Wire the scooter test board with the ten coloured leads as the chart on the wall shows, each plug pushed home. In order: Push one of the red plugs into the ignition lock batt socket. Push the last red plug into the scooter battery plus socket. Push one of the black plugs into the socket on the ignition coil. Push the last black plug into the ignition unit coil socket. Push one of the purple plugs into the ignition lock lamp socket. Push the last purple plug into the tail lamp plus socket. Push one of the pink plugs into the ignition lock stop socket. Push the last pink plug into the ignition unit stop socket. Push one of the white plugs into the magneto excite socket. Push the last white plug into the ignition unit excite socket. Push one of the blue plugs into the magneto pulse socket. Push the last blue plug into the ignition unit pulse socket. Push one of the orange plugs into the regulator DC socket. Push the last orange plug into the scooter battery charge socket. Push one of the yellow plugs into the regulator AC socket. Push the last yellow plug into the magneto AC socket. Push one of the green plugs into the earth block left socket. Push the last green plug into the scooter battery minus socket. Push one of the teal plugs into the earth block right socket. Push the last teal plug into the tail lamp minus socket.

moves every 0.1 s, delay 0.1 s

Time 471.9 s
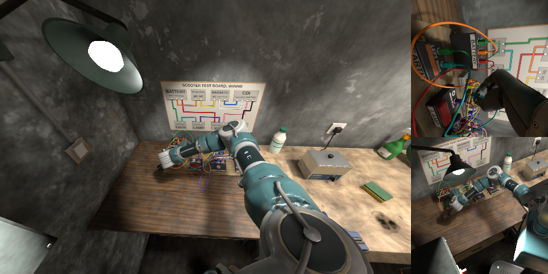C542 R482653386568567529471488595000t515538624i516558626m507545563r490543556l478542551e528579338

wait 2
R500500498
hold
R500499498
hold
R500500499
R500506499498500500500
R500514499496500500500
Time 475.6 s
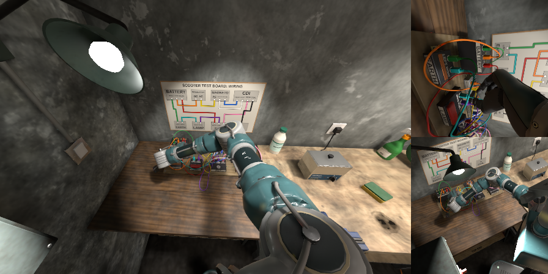C542 R477652384566571525471494595005t515532624i516560625m507544570r490541565l478540557e525580337

R506446498497502507500t500501500e524471506
R513448495497502507500m499500502l501500501
R525456490497502507500
R538467485497503507500m500500502
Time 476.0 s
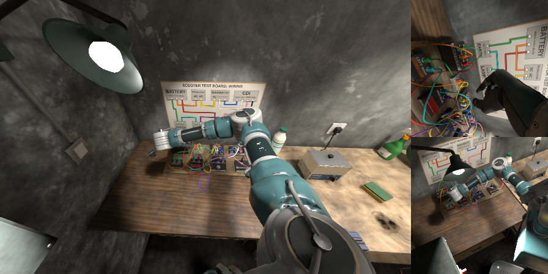C542 R481630382559578520474495596005t515533625i516561626m506544573r490541566l479539559e536568339

R547481482497503507500l500500501
R551492481498502507500m500500501
R552499480498502507500
R552499480497502507500
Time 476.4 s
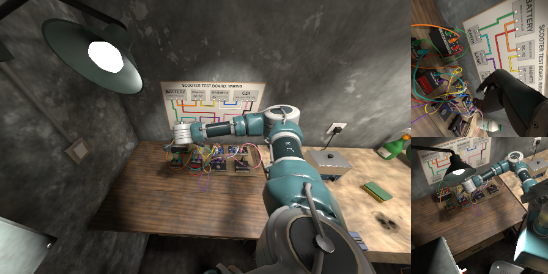C542 R503624374550586515478496597005t515533625i516561626m506544574r490541566l479539560e566563333

R552499480497502507500
R552499480497502507500
R552499480498502507500
R552499480498502507500
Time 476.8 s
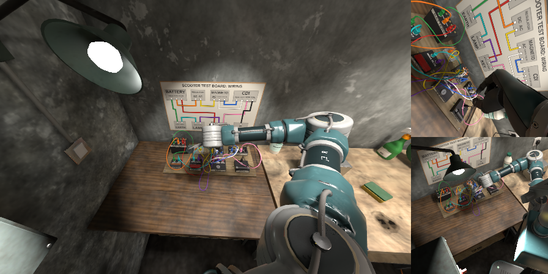C542 R522624367541590511480497598005t515533625i516561626m506544574r490541566l479539560e584562322

R552500480497502507500
R552499480497502507500e544492440
R552499480498502507500e539494434
R552499480498502508500e532492431
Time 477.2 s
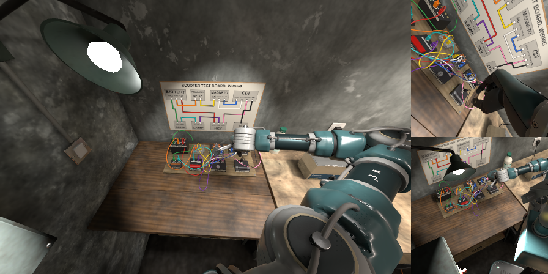C541 R544623359532595506483499599005t515533625i516561626m506544574r490541566l479539560e604557299

R552499480498502508500e524491431
R551499481499502507500e518491432
R547500483499502506500e510491442
R540500485499501505500e504490454
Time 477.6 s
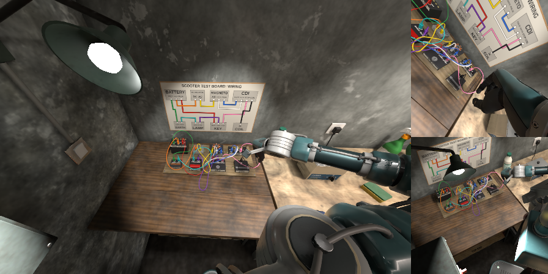C541 R567624350520598503486499599005t515533625i516561626m506544574r490541566l479539560e615553264

R523499492499501503500
R507499498
R499500501500500500500
hold
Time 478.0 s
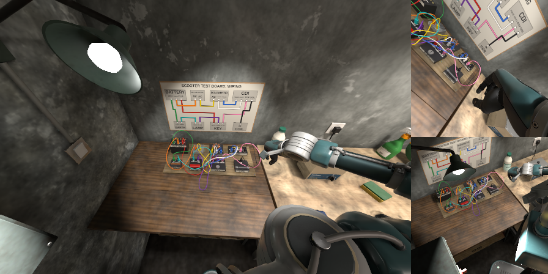C541 R573624348517598503487500599005t515533625i516561626m506544574r490541566l479539560e615551257

hold
hold
hold
R497500500
R497501500
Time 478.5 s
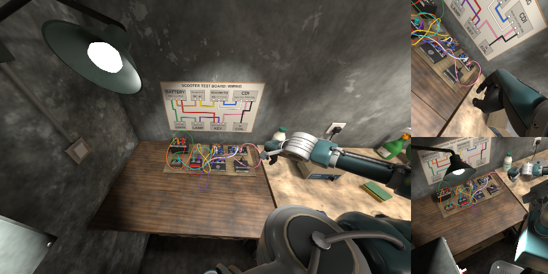C541 R573624348517598503487500599005t515533625i516561626m506544574r490541566l479539560e615551258

hold
hold
hold
hold
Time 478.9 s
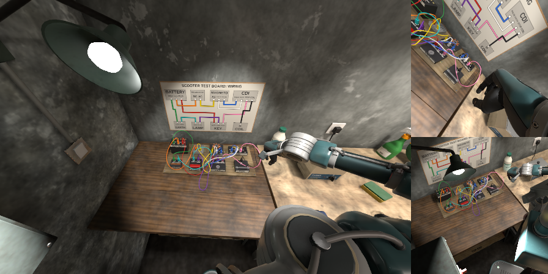C541 R573624348517598503487500599005t515533625i516561626m506544574r490541566l479539560e615552258

hold
hold
hold
hold
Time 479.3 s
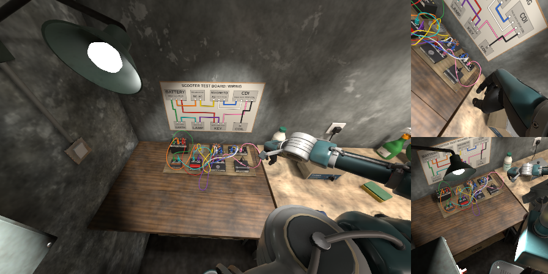C541 R573624348517598503487500599005t515533625i516561626m506544574r490541566l479539560e615552258

hold
hold
hold
hold
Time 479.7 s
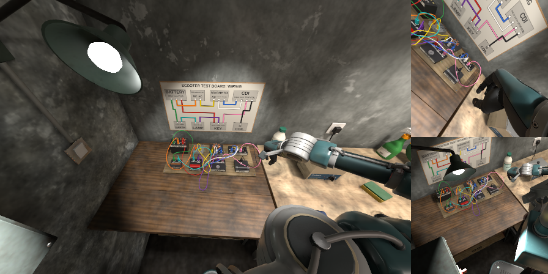C541 R573624348517598503487500599005t515533625i516561626m506544574r490541566l479539560e615552258

done
